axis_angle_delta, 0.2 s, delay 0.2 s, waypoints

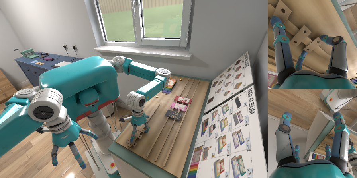R 456 -163 208, -1 -1 -100, 0 100 -1, 126, tips 0 -73 123, 72 0 123, 0 72 123, -72 0 123. L 421 139 25, -1 0 -100, -94 -35 1, 55, tips 0 36 123, 90 0 114, 0 -32 123, -93 0 111. Base. Camera 814 -109 611, -70 44 -56, 60 79 -13

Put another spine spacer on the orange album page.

right position: -0.1 0.0 0.1; rotation: 0.88 -0.48 -0.03 0.6
left position: -2.4 6.8 2.4; rotation: 0.08 0.29 -0.95 0.8; gripper: 4.1; thumb: 0.0 -0.2 0.0; index: 0.3 0.0 -0.2; middle: 0.0 0.3 -0.1; ring: 0.0 0.0 0.0
base: -0.1 0.0 0.0
